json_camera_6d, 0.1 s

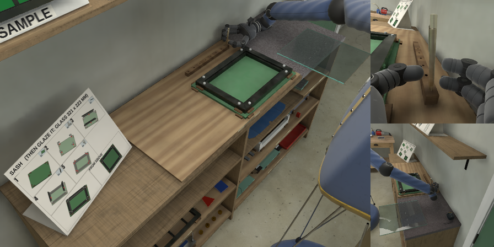R 212 -428 1857, -84 44 -31, -54 -68 50, 24, tips 0 -24 158, 15 23 160, -15 22 160. Base. Camera 1124, 0 -69 -73
{"arm": {"position": [0.212, -0.428, 1.857], "rotation": [-0.005, -0.585, -0.811, -0.537, -0.682, 0.496], "gripper": 0.024, "thumb": [0.000, -0.024, 0.158], "index": [0.015, 0.023, 0.160], "middle": [-0.015, 0.022, 0.160]}, "base": [0.000, 0.000, 0.000]}

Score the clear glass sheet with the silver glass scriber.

{"arm": {"position": [0.212, -0.428, 1.858], "rotation": [-0.006, -0.587, -0.809, -0.538, -0.681, 0.498], "gripper": 0.025, "thumb": [0.000, -0.025, 0.159], "index": [0.015, 0.024, 0.160], "middle": [-0.015, 0.021, 0.160]}, "base": [0.000, 0.000, 0.000]}
